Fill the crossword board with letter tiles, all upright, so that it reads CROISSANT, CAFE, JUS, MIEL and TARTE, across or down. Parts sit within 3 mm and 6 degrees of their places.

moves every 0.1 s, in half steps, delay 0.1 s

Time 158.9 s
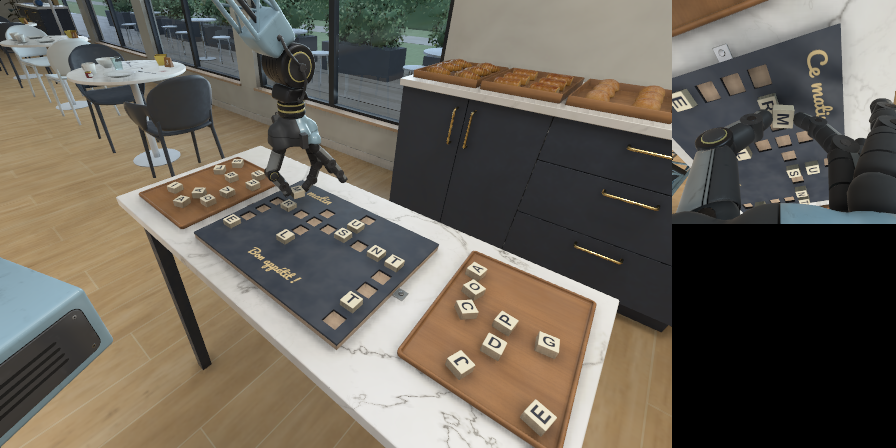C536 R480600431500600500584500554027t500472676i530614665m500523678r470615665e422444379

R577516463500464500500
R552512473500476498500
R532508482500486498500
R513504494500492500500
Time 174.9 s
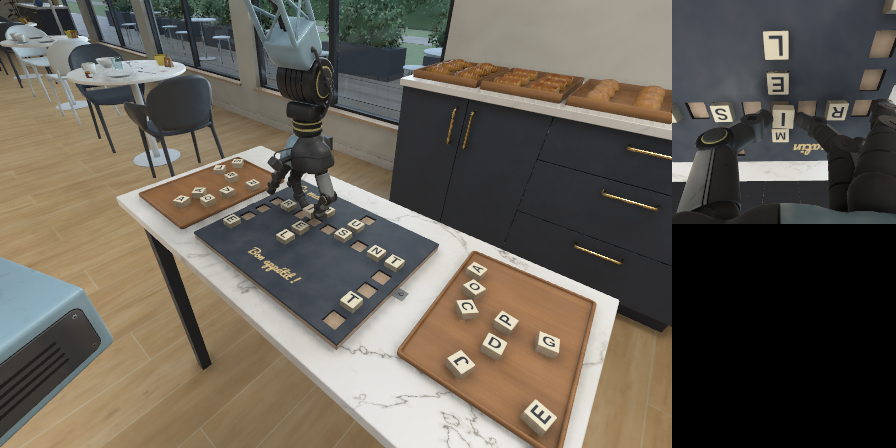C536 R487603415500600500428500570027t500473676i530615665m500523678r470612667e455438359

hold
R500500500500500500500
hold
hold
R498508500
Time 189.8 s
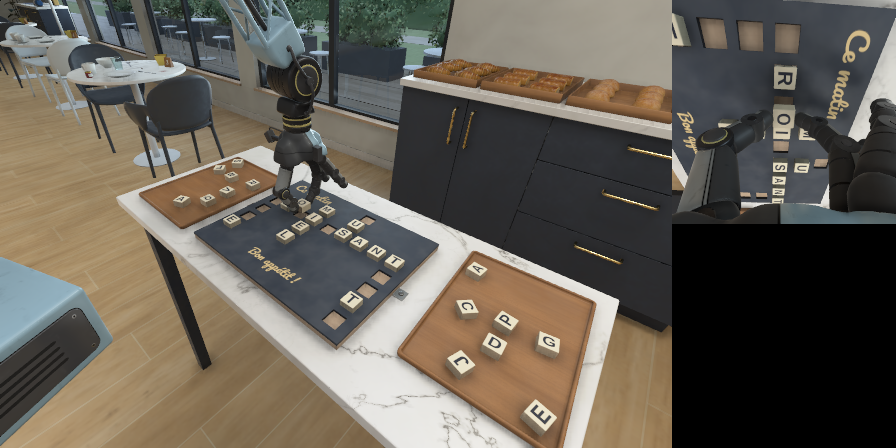C536 R480604422500600500566500575027t500473676i530615665m500524678r470618663e432441373

hold
hold
R500510498
R502518498m500498500r500501499
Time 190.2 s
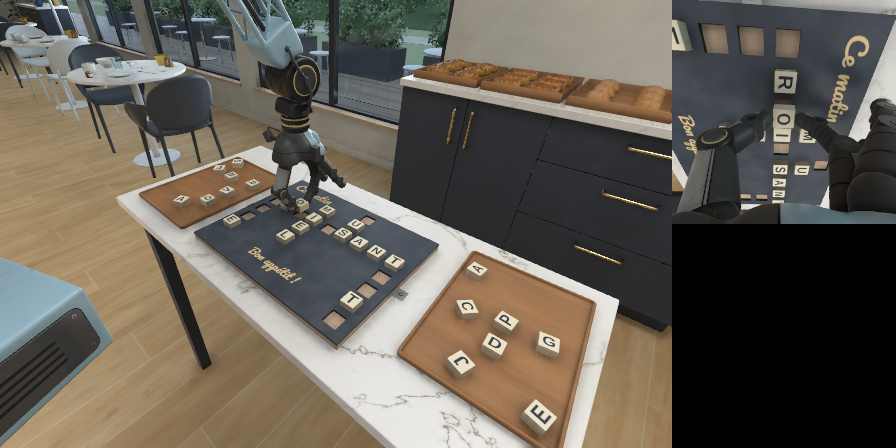C536 R480604422500600500566500575027t500473676i530615665m500524678r470618663e432441373

R502522498t500501500m500499500r500501500
R500518500t500499500m500501500
R500512500
R500506500t500498500m500501500
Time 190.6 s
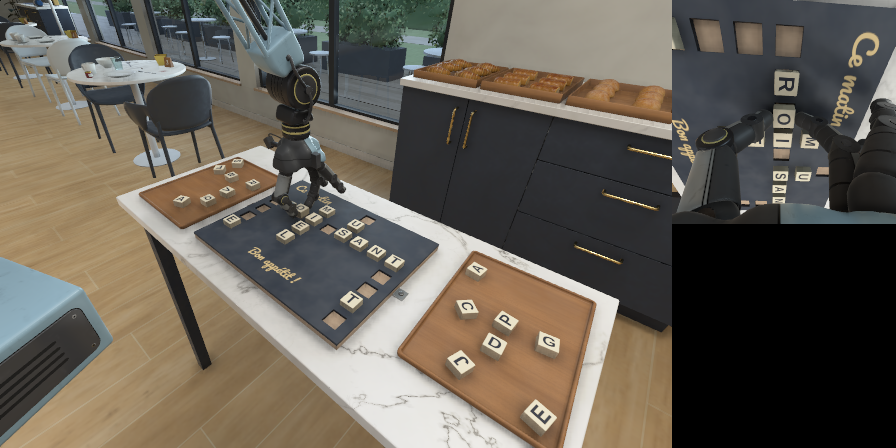C536 R480608422500600500566500575028t500473676i530615665m500524678r470618663e434443375

R500502500t500498500m500501500r500500501
Rt500496500m500503500
Rt500495500m500504500
Rt500495500
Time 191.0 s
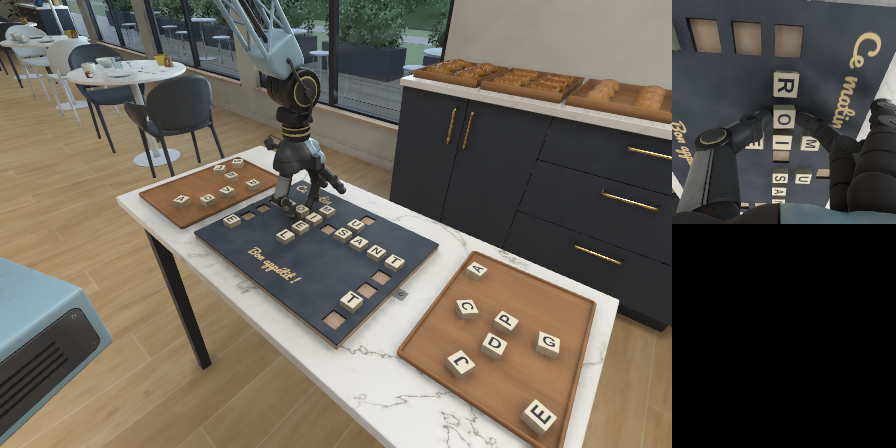C536 R480608422500600500566500575031t500471676i530615665m500526678r470619662e434444375

Rt500496500m500502500
R500496500r500501499
R500488500
R496480503t500501500i500504497r500504497
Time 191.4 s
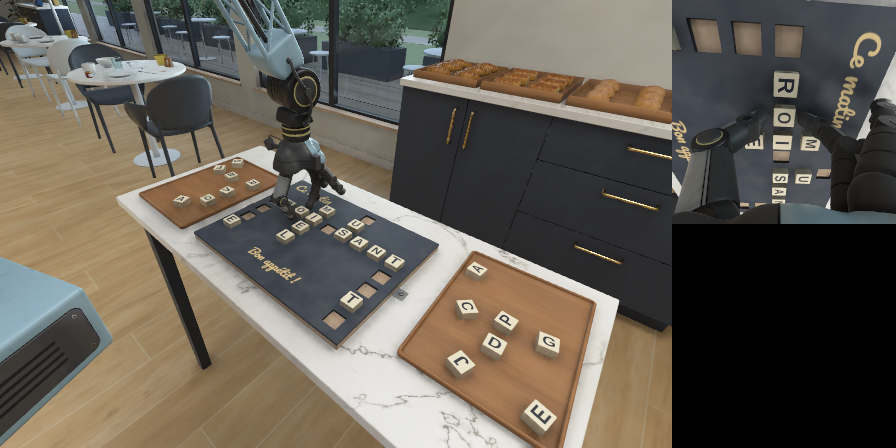C536 R480608422500600500566500575038t500467676i530615665m500529678r470617664e434443375

R490474510i500507495r500506495
R478472524500502498500i500508494r500505496
R462472537i500506495r500505496e450496506
R444478554i500503497r500505496
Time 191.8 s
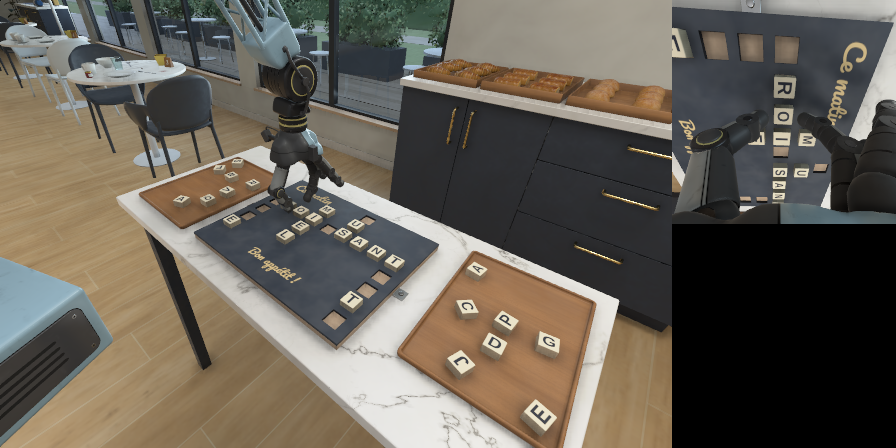C536 R478603424500600501566500575038t500467676i530621661m500529678r470619662e430441374

R432486568i500502498r500504496
R426496577i500503497r500503497
R420504580500502500500i500505496
R418510581
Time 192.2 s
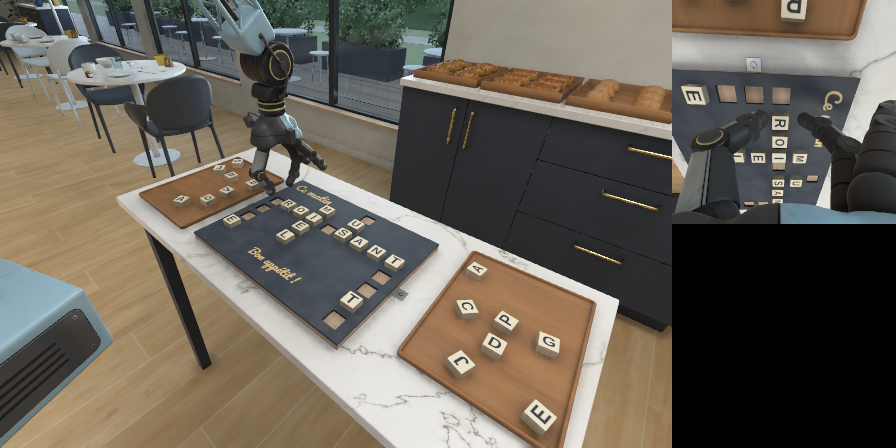C536 R464600438501600500567500575038t500468675i530621660m500529678r470623658e419443378

R422514576i500503497
R434516564500500502500
R448516551500502502500
R466512536
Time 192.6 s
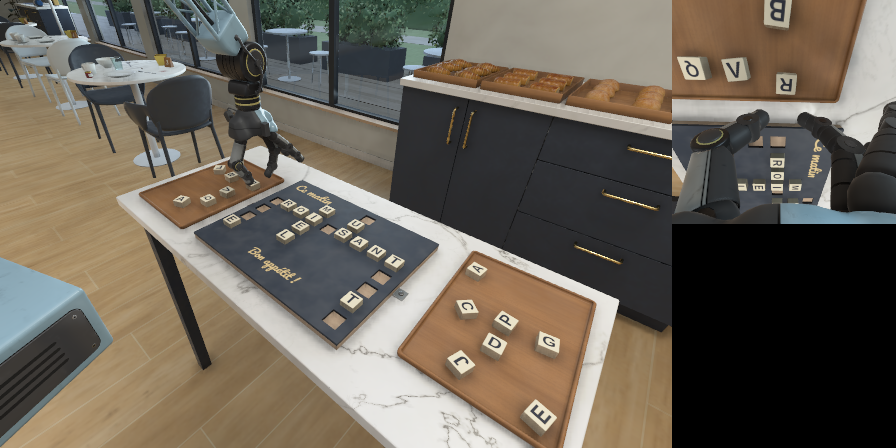C536 R448603453500600499567500574038t500468675i530625657m500529678r470624657e409450384

R477508520
R490502510
hold
hold
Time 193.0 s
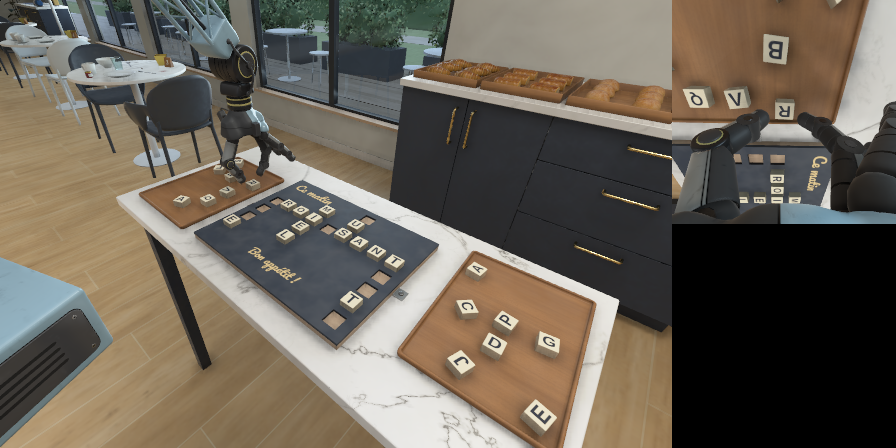C536 R442605459500600500568500573038t500468675i530625657m500529678r470624657e406453387

hold
hold
R502512500
R502524500
R502528500
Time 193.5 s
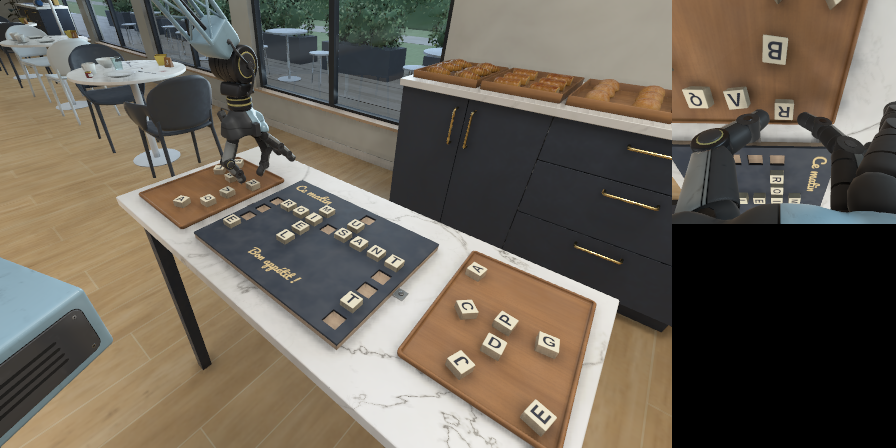C536 R442605459500600500568500573038t500468675i530625657m500529678r470624657e406453387

R502522500m500498500e496514511
R500514500t500504501m500495500
R500508500
Rt500504500m500495500
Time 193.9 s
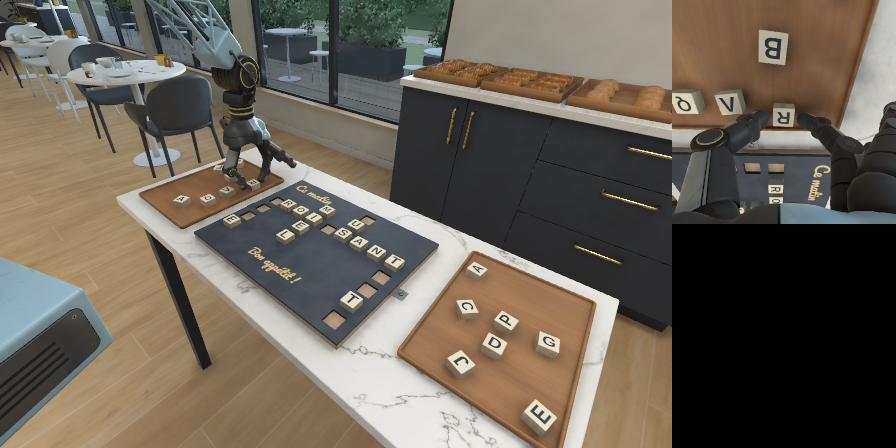C536 R442610459500600500568500573036t500468676i530625657m500527678r470624657e406456389

Rt500506500m500495500
Rt500506500m500495500
Rt500501500m500498500
R500498500t500501499i500497503m500496498r500497502
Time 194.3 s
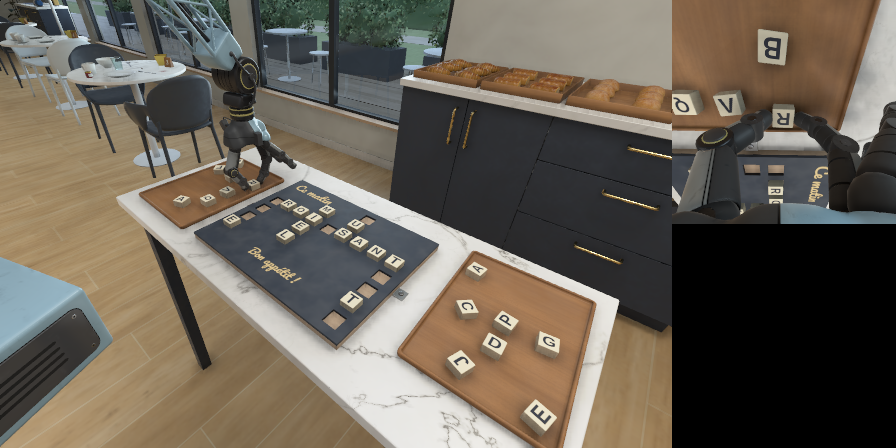C536 R443611459500600500568500573027t500473677i530625657m500523679r470624657e406457390

R500494500i500494505r500494505
R500484498t500504499i500493506m500494498r500494505
R503474493500498500500m500495499
R508464488500494500500i500495504r500496504
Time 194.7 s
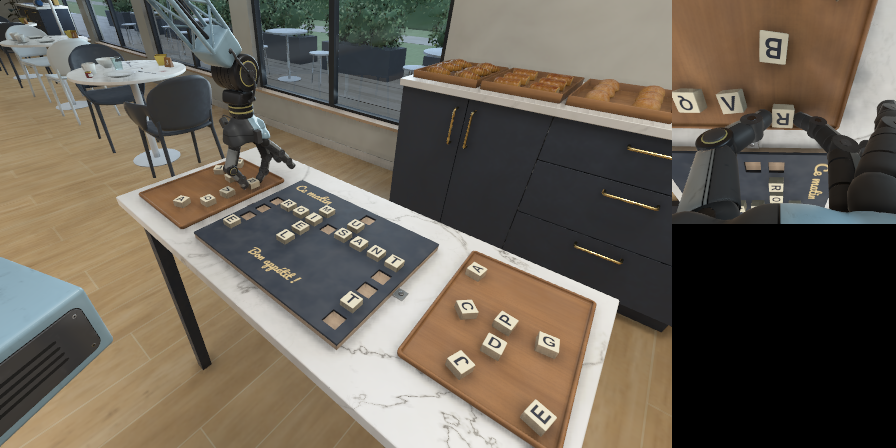C536 R443608459500600500568500573027t500472676i530619661m500522678r470619662e406456389

R522462474500488500500
R535462456500480500500
R549470433500470500500i500498501r500501499
R561478417500462500500
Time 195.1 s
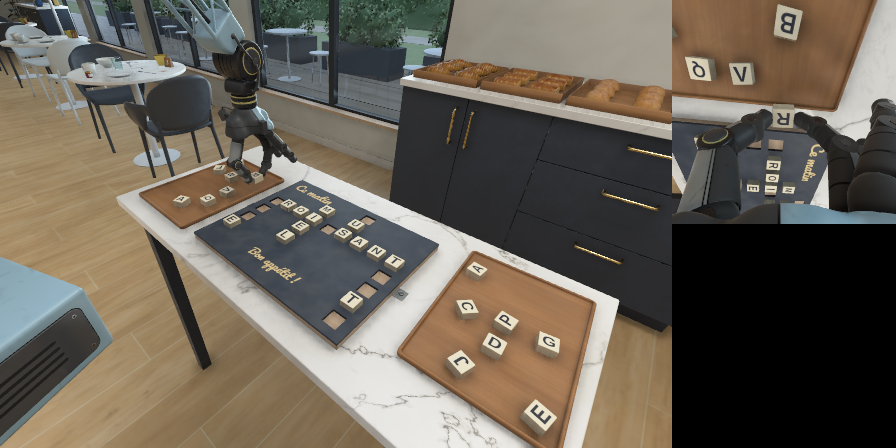C536 R448601452500600500559500581026t500473676i530616664m500523678r470616664e409448383

R569490405498456500500
R574496400498454500500
R574500398498454500500
R574500398498456500500
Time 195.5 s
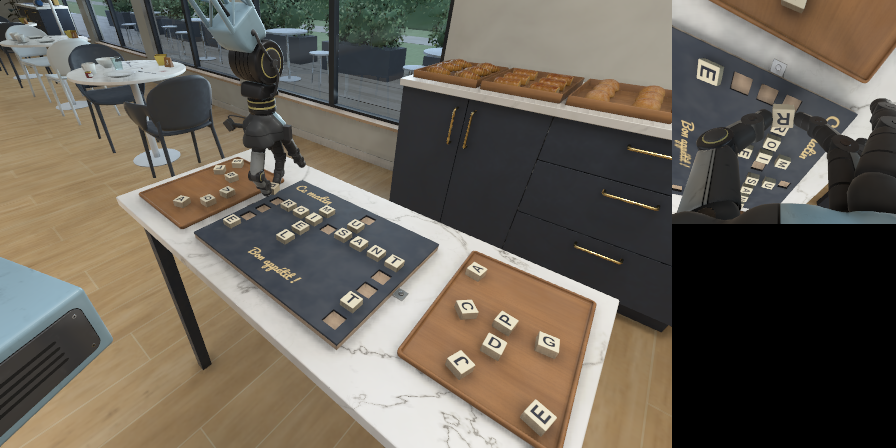C536 R463599431500600501530499596026t500473676i530614665m500523678r470615665e423439373

R574500398498456500500
R574500400498454500500
R572498401498454500500e564480447
R571500403498456500500
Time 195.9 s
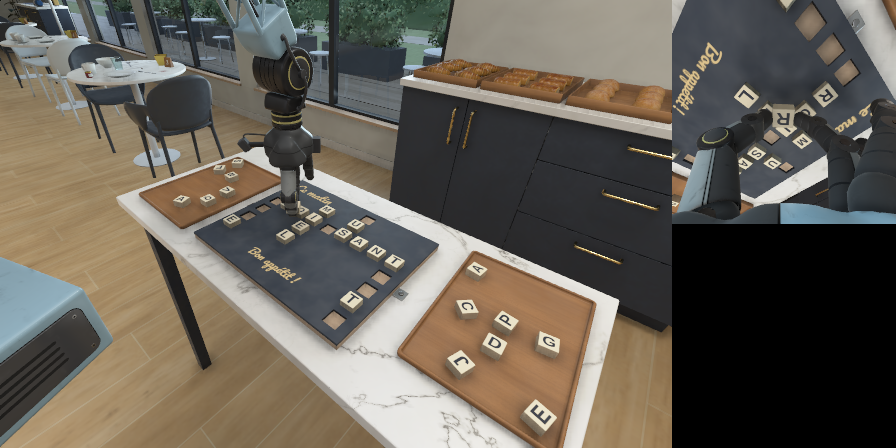C536 R479599410500600500496500600026t500473676i530614665m500523678r470615665e439433362

R567500405498458500500
R569500407500458500500
R569502407500460500500
R566504408498460498500
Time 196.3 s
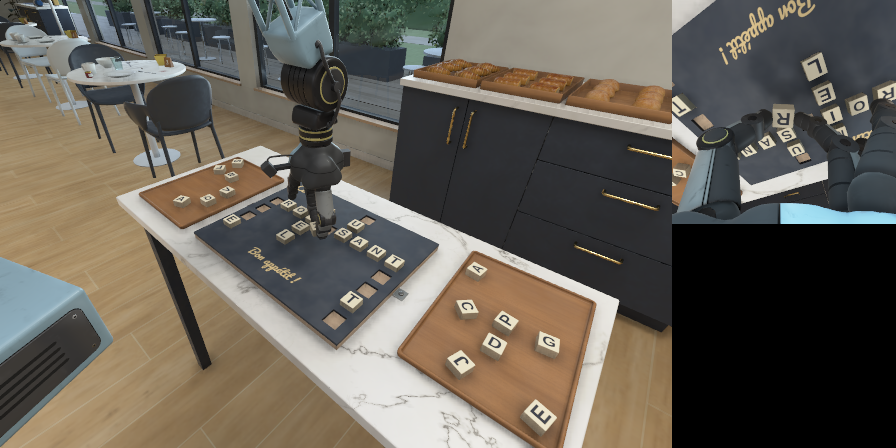C536 R494599390500600501464499593026t500473676i530614665m500523678r470615665e453429349

R566508410498460498500
R566512408498458500500
R562516412500462500500
R555516428500468500500
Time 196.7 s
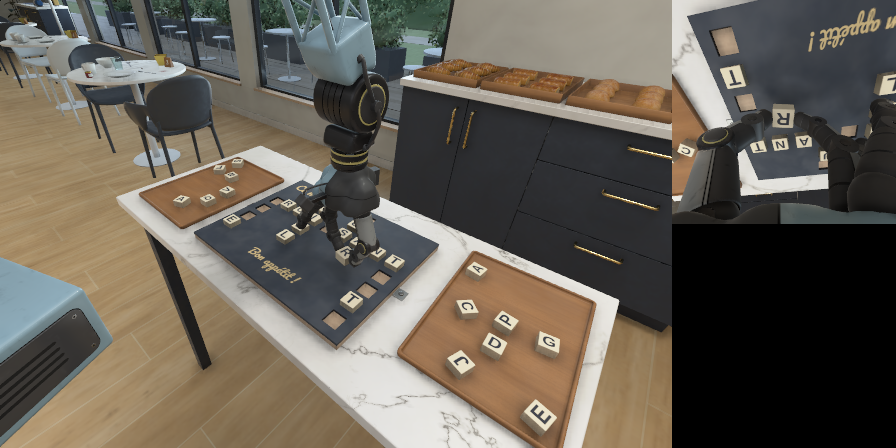C536 R506600373500600500440500580026t500473676i530614665m500523678r470615665e467429336

R540514447500476500500
R526510463498484500500
R515506479500492498500
R505502493500496498500
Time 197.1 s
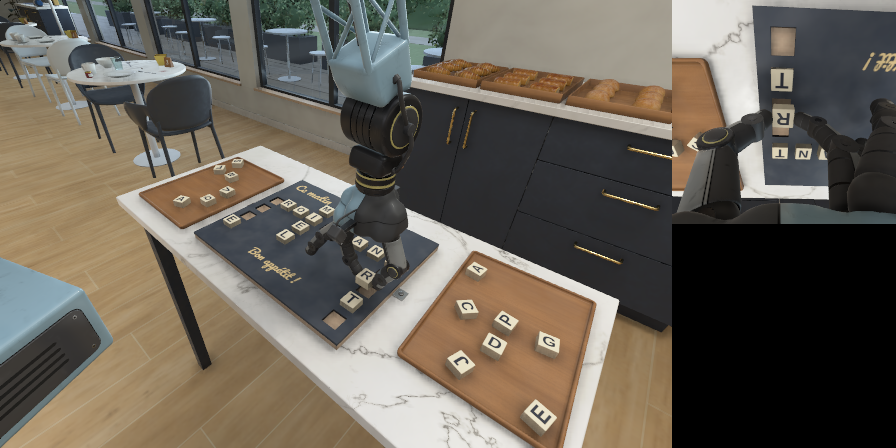C536 R516604360500600500426500567026t500473676i530614665m500523678r470615665e476431327

hold
hold
R498510500
R496518501t500502499m500496499r500503498
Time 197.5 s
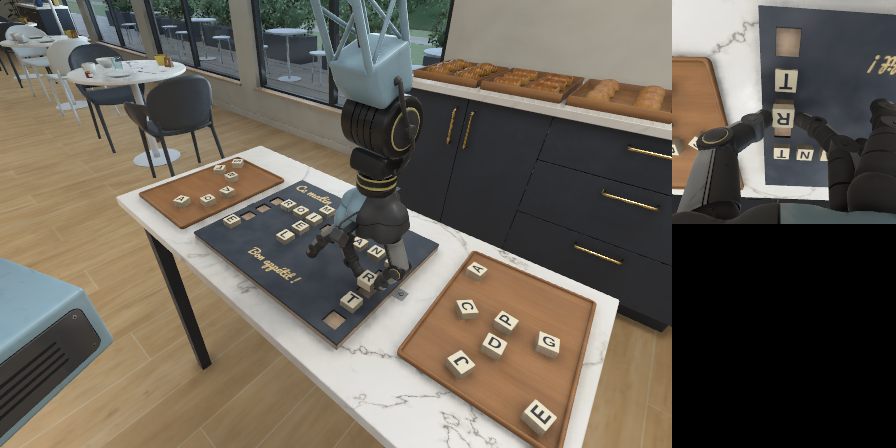C536 R516604359500600500425500566026t500473676i530614665m500523678r470615665e476431327

R498520500t500501500m500499500r500501499
R500516502t500499500m500501500r500499500
R500512500r500499501
Rt500499500m500501500r500498502
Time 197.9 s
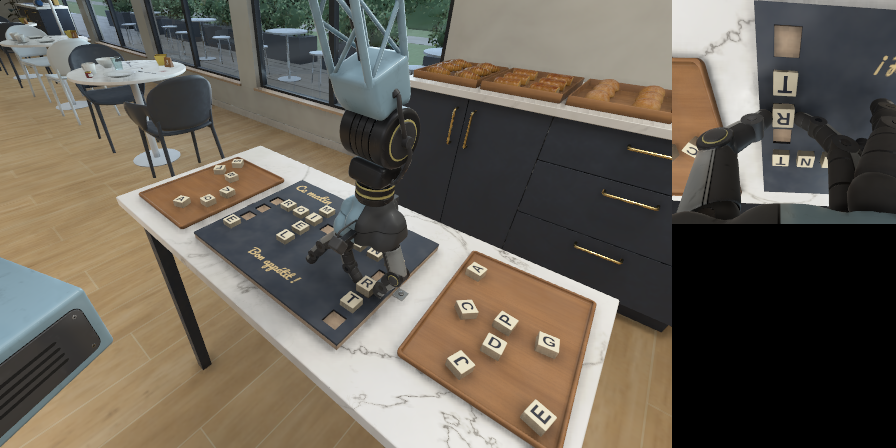C536 R516608360500600500425500566028t500472676i530614665m500524679r470615665e478433329

R500502500t500498500m500501500r500497502
Rt500496500m500503500r500499500
Rt500494500i500503498m500507500r500504497
Ri500507495m500508500r500509493
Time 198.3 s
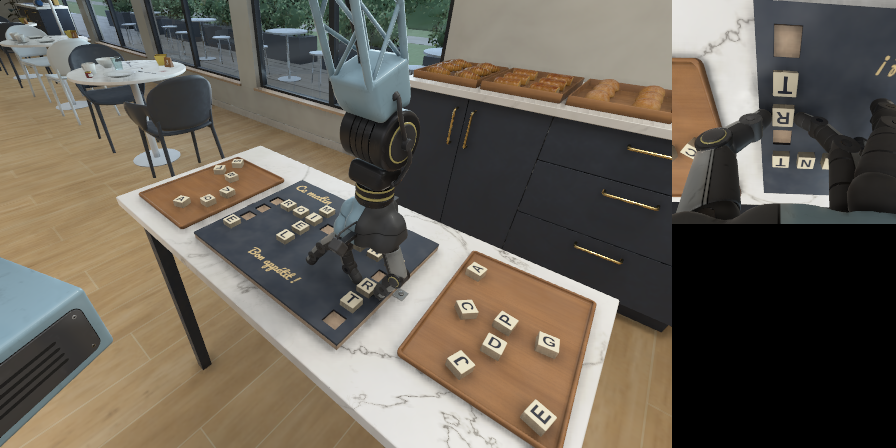C536 R516608360500600500425500566031t500470676i530614665m500525678r470613667e479434329

Ri500508494m500508500r500509493
Rt500499499i500507495m500504500r500506495
R498498500t500502499
R498492500t500503500m500501500
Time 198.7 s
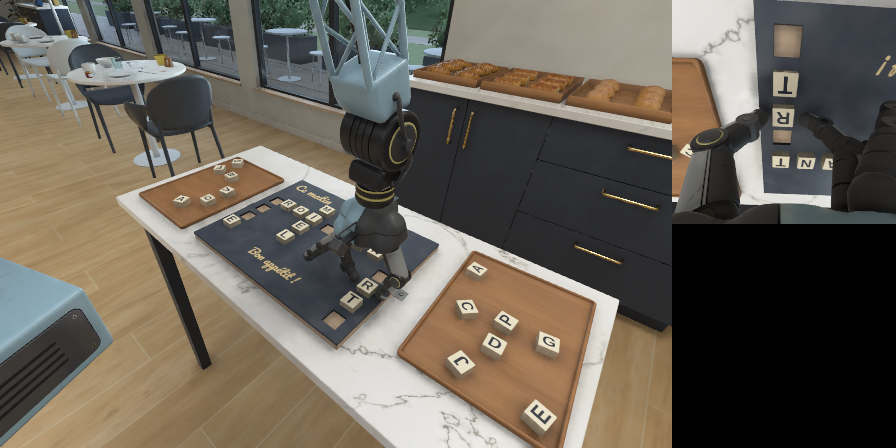C536 R516608360500600500425500566042t500466676i530623658m500531678r470622660e479434329

R502484498500502500500t500503500i500501499m500498500
R509476492500506500500m500497500r500501499e488486490
R521472478500518500500i500503497e487484484
R536470463500534500500m500498500e492486477
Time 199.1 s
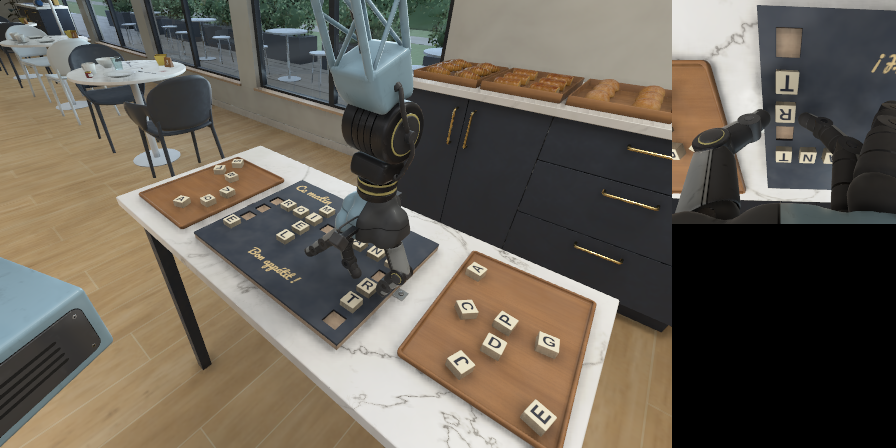C536 R517604358500600500427500569037t500469676i530622659m500530678r470624658e477432328

R555476442500554500500e504492473
R572482425500572500500i500503497e513498471
R584490411500582500500e522506474
R591496403500588500500e529514479
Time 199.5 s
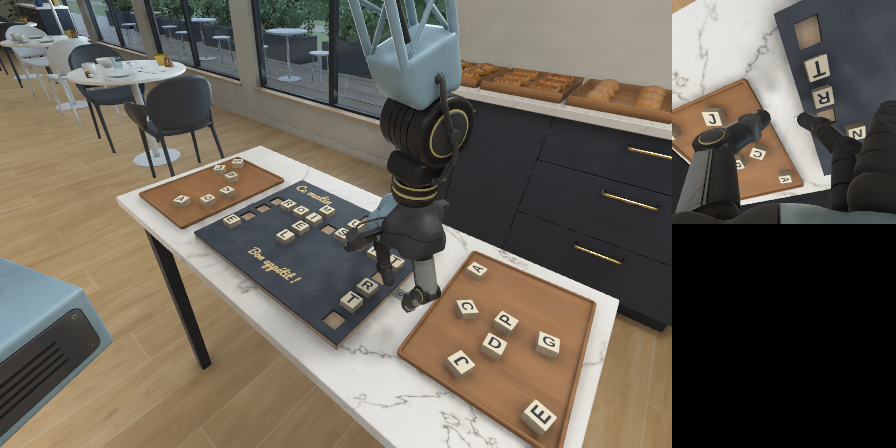C536 R530600345500600500464500593036t500469676i530622659m500528678r470624657e477430322

R595500401500592500500e534522486
R595506401500592500500e539528489
R591510401500592498500e543534493
R589512404500588498500i500504496e546538494
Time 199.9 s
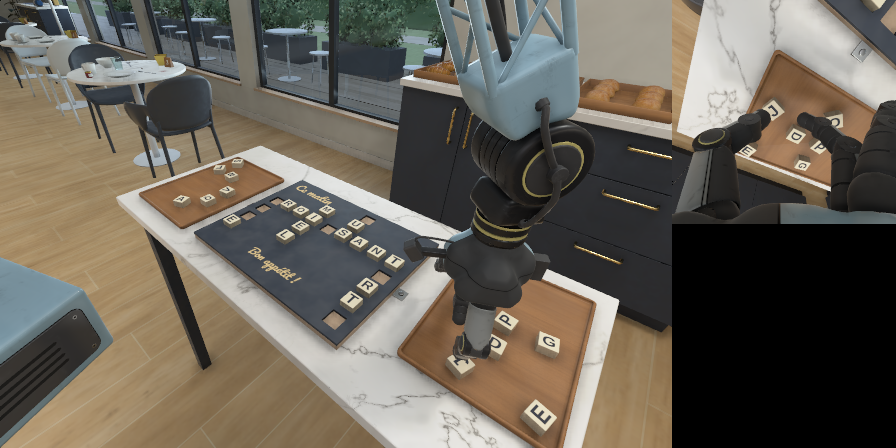C536 R550600324499600500531500595036t500469676i530622659m500528678r470624657e485434318

R581514415500578498500
R567516430500566498500
R547514452500548498500
R529510469500530498500
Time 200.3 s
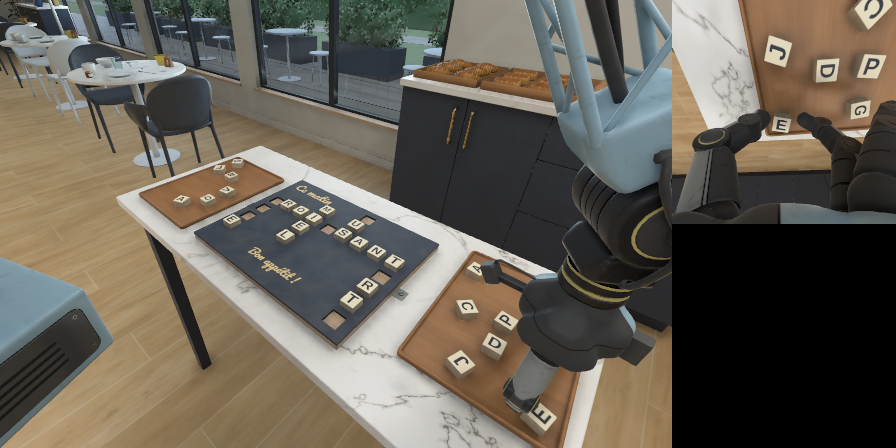C536 R565603309500600500573500568036t500469676i530622659m500528678r470624657e494443317

R513506484498514498500
R505502493
R500500502500500500500
hold
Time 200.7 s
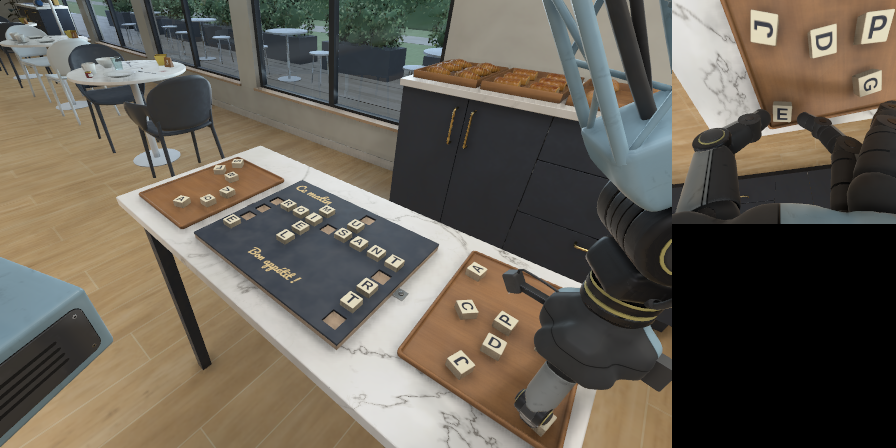C536 R570605305500600500583500556036t500469676i530622659m500528678r470624657e497446317

hold
R498506500
R498516500
R498524500
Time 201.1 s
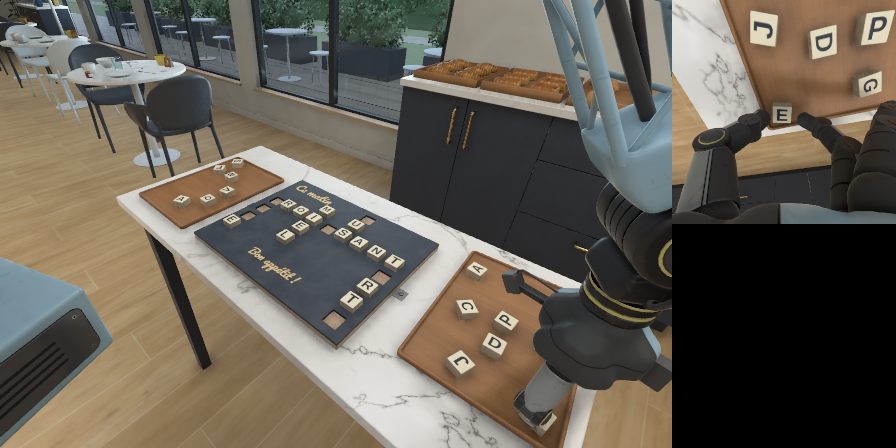C536 R569606305500600500583500556036t500469676i530622659m500528678r470624657e498446317

R498524502i500503498
R498518500t500504500m500497500
R500510500t500505500m500495500
Rt500505500
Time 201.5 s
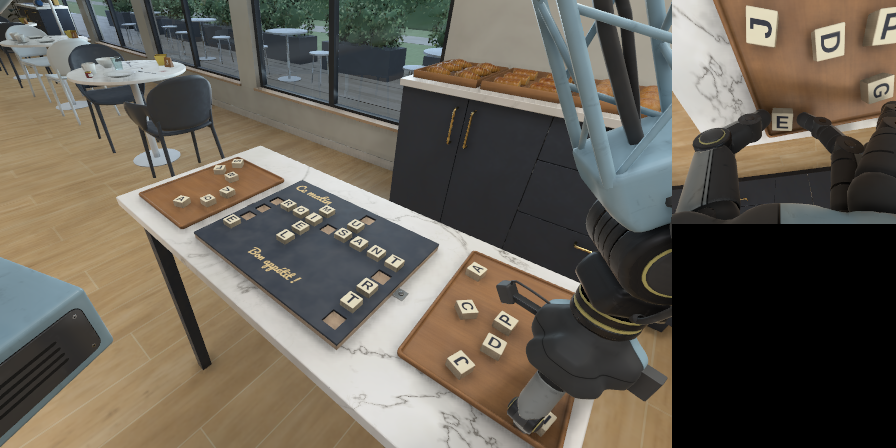C536 R569610305500600500583500556035t500470676i530623658m500528678r470624657e500449317

Rt500505500m500495500
Rt500505500m500495500
Rt500501499i500499501m500497499
Rt500501499i500496504r500497502
R500496500i500494505r500496504
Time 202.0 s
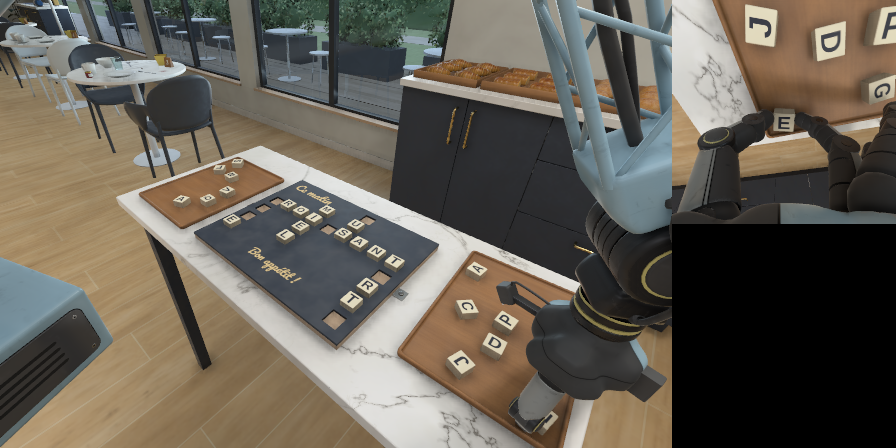C536 R569610305500600500583500557027t500474676i530625657m500524679r470624657e500449317

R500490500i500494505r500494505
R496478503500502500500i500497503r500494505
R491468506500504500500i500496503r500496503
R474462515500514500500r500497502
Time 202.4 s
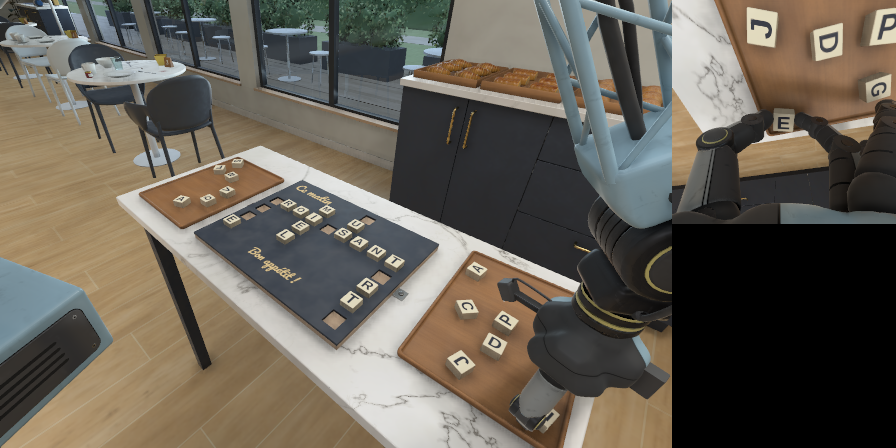C536 R569608305500600500583500556027t500473676i530619662m500524678r470619662e499448317

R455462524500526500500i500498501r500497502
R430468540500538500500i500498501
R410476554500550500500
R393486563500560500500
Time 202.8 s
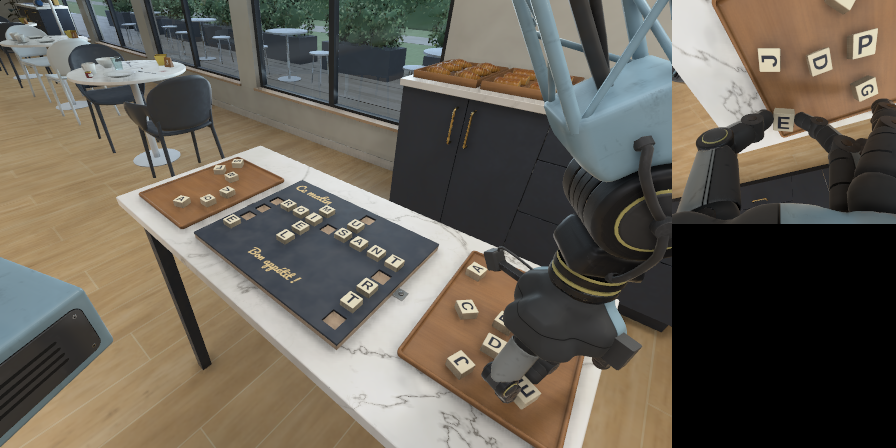C536 R560600310500600500592500540027t500473676i530615664m500524678r470615665e490440321

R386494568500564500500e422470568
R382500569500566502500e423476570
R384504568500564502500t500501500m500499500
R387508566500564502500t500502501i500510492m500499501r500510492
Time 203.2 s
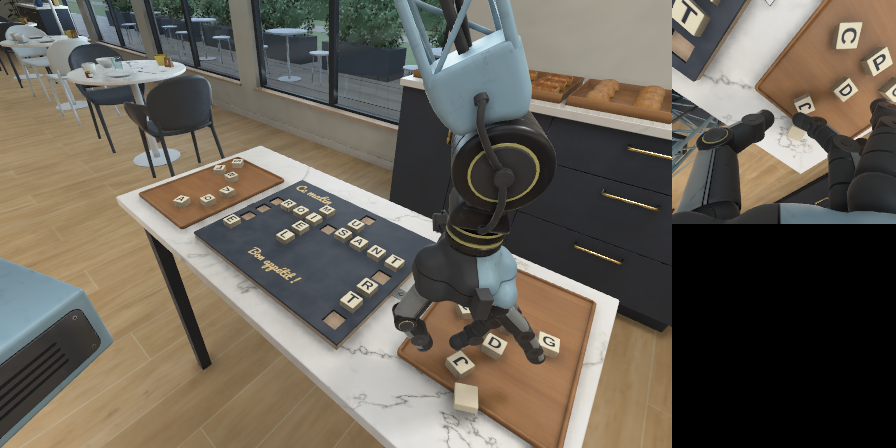C536 R536599324501600500600499495024t500475675i530614665m500522677r470615665e473433334

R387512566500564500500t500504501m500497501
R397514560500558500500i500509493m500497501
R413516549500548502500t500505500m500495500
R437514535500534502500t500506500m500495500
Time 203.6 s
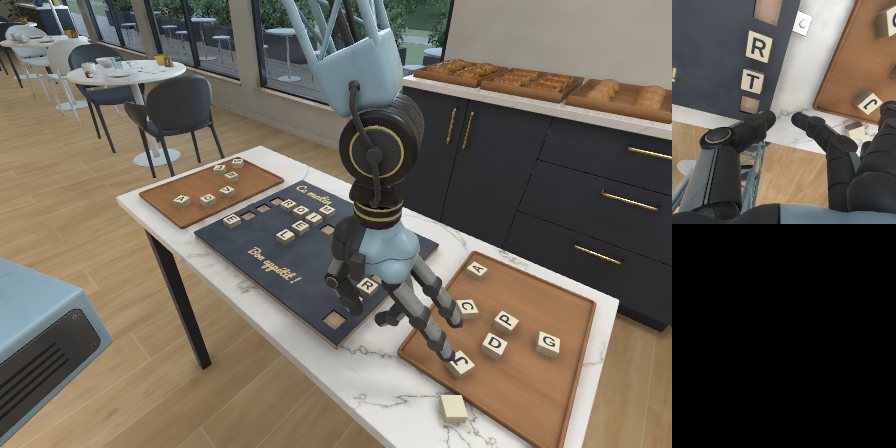C536 R514601336501600500589499455021t500477676i530622659m500520678r470623659e458430346

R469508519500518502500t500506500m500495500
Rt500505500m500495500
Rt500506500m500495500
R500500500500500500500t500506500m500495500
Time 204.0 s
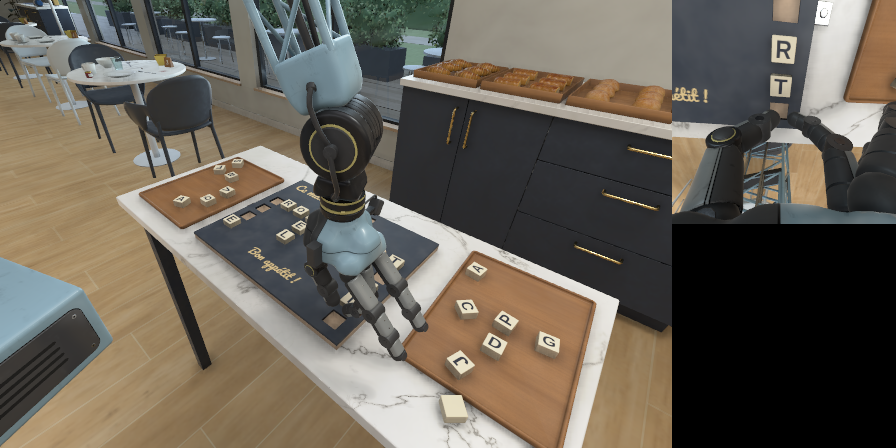C536 R504603342500600500577500436008t500483676i530625657m500514678r470624657e453430350

Rt500497500m500503500
R500498500t500492500m500508500
R502496498t500488500m500512500
R505492495498498500500t500487500m500513500
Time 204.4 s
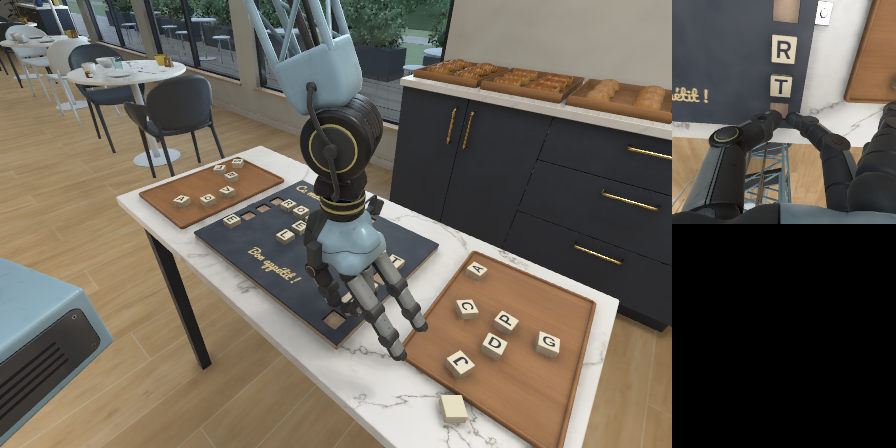C536 R504603342500600500577499436007t500484676i530625657m500514678r470624657e453430350

R512490490496494503500t500489500m500510500
R527490479491486506500m500507500
R543490468485478509500
R559494453480470512500
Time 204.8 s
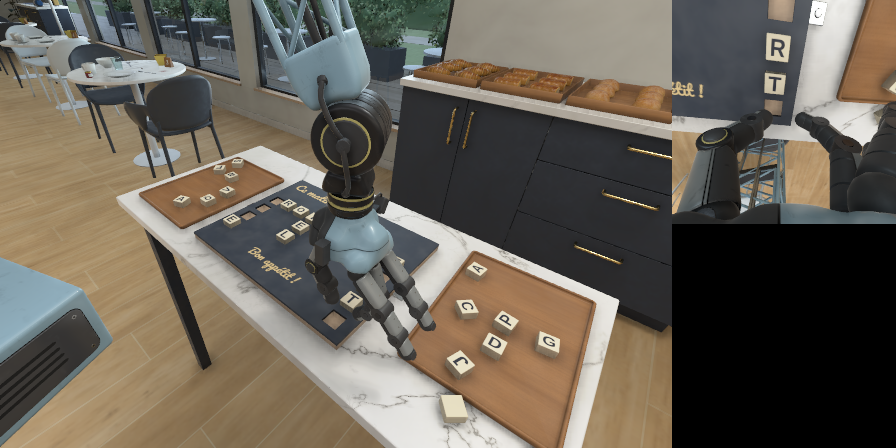C536 R507601340499600496580499440032t500471676i530625657m500527678r470624657e452430352

R573496441474464513500
R582500433469460511500
R582504435467458508500
R580508436466458506500
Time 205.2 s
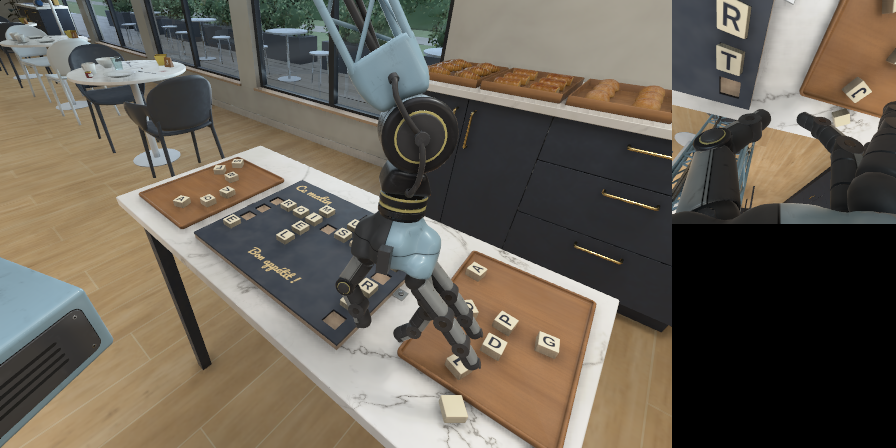C536 R521600328493597478593498463035t500470676i530625657m500528678r470624657e458440360

R575510439468460503500
R564510447472466501500
R550510459477474498500
R532508474486482498500
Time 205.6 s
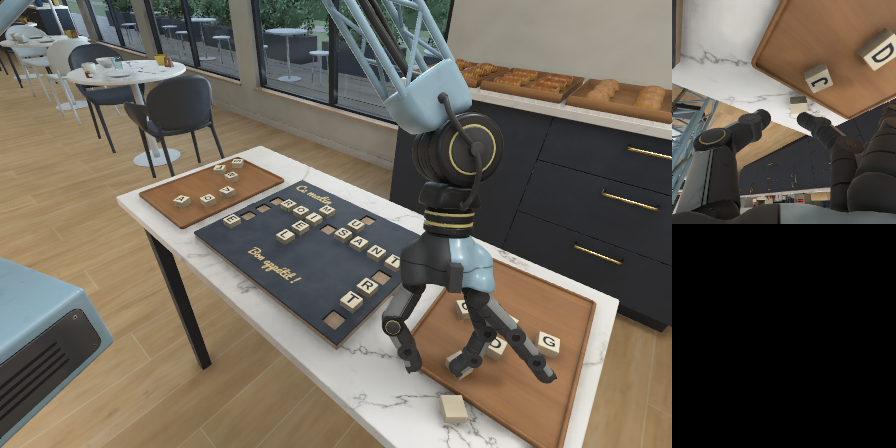C536 R537601314499590456600497491035t500470676i530625657m500528678r470624657e464454370

R518506487491488497500
R507502493
hold
R500500500
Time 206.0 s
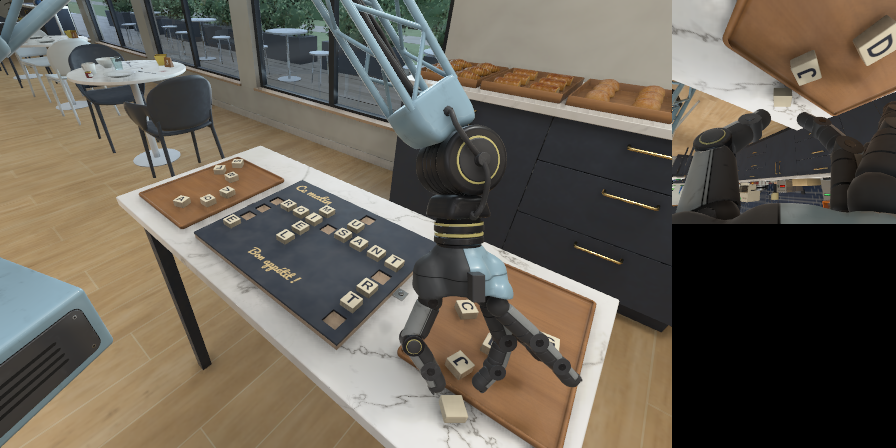C536 R542603310504586450600495501035t500470676i530625657m500528678r470624657e465459374

hold
R500504498500504500500
R501518492500516500500
R502530486500522500500
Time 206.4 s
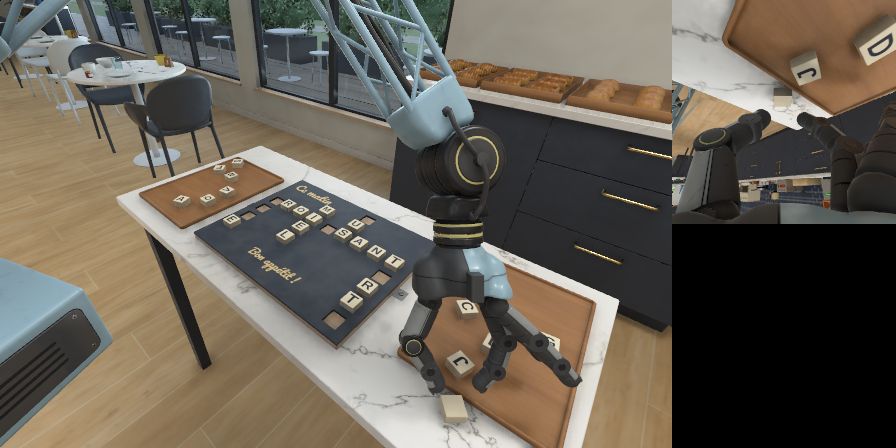C536 R542603310504586450600495500035t500470676i530625657m500528678r470624657e465459374

R500536488500516500500
R499534494
R499528496
R499522496t500503500m500497500e509516505
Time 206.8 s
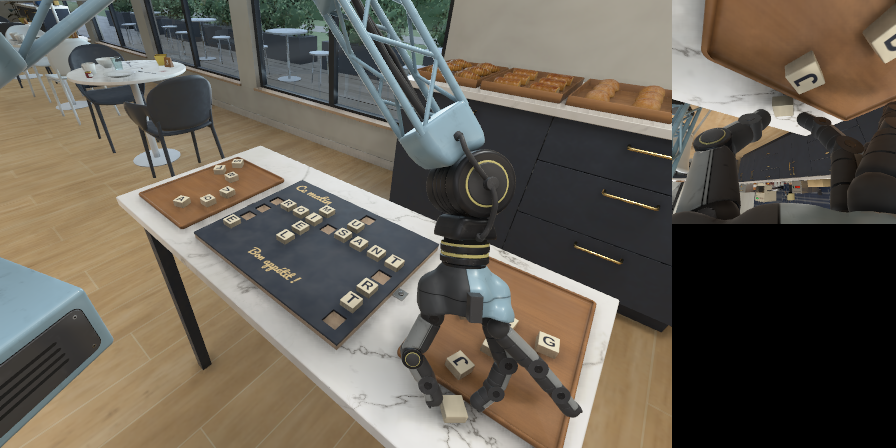C536 R542610308498586450599495489035t500470676i530625657m500528678r470624657e471466375

R500512498t500506500m500495500e505510503
R498506500m500495500e502504502
Rt500506500m500495500e502502500
Rt500501500m500499500
